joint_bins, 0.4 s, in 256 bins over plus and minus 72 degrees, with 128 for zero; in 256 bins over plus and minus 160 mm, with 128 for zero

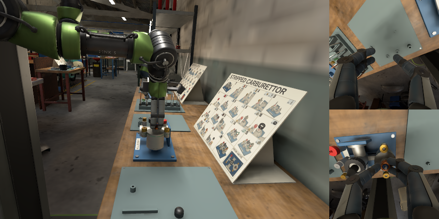R joints -17 -5 93 38 -79 101, 412 -53 111, 0 -2 -100, 3 -100 2, 14, tips 0 -16 145, 12 15 147, -12 15 146. L joints 5 -8 104 20 -113 51, 397 238 145, 15 18 -97, -62 -75 -24, 40, tips 0 29 146, 12 -28 146, -12 -28 146. Torso joints 826. Base. Camera 388 -641 331, 8 96 -28, 100 -7 6

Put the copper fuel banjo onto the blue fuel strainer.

128 128 128 128 128 128 49 128 122 129 128 133 129 128 133 128 128 128 128 128 128 128 81 128 128 128 128 128 128 128 128 128 128 128 128 128
